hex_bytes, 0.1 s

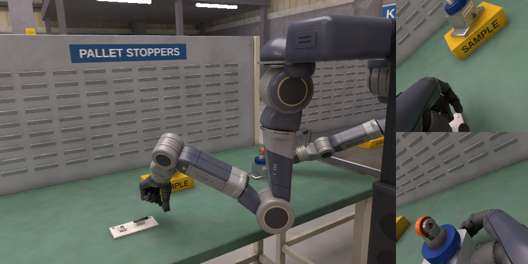R 261 418 1191, -82 42 -39, -43 0 90, 59, tips 15 10 125, 23 84 126, 6 84 125, -10 42 56, -22 42 51. L -122 413 831, 0 100 0, 48 0 -88, 7, tips 17 -31 107, 18 -63 108, 6 -43 75, -10 -40 66, -22 -39 60. Base. Camera 455, -1 22 98, 100 4 0

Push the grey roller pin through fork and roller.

80080080080080080089C80080080080080080080080080080080080080080080079C80E870800800800EBA800800800800800800800800800800800800800800800800800800
